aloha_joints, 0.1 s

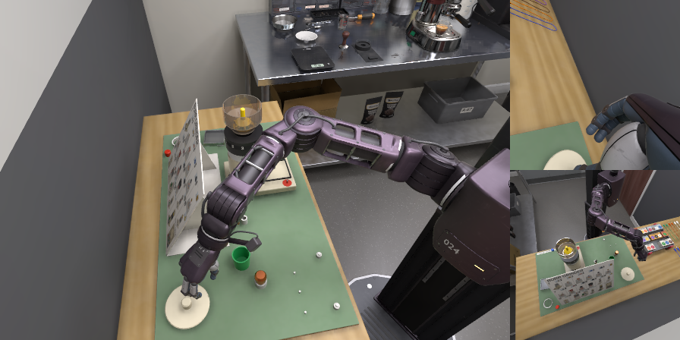R joints 110 54 -113 81 92 -50 16, 607 -290 1010, 0 -2 -100, 98 21 0, 34, tips 12 16 105, 20 63 106, 6 62 106, -8 34 55, -18 33 50. Torso joints 633. Base. Camera 668 10 1665, -38 -57 -73, -82 58 -2
[1.919, 0.947, -1.967, 1.411, 1.604, -0.872, 0.275, 0.42, 0.012, 0.016, 0.105, 0.020, 0.063, 0.106, 0.006, 0.062, 0.106, -0.008, 0.034, 0.055, -0.018, 0.033, 0.050, 0.633, 0.000, 0.000, 0.000]

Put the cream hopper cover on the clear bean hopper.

[1.855, 0.903, -2.026, 1.300, 1.543, -0.792, 0.418, 0.42, 0.012, 0.016, 0.105, 0.020, 0.063, 0.106, 0.006, 0.062, 0.106, -0.008, 0.034, 0.055, -0.018, 0.032, 0.050, 0.633, 0.000, 0.000, 0.000]
